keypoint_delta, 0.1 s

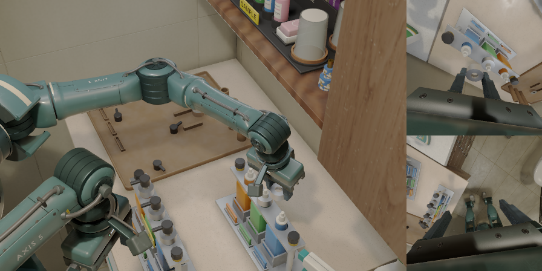R -161 709 472, 0 100 0, -39 0 -92, 110. L 148 865 772, 18 96 20, -73 0 68, 36. Base. Camera 1063, -1 67 74, 100 2 0

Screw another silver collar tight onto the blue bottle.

R500500500 L507510470510500490494500502 B500500500
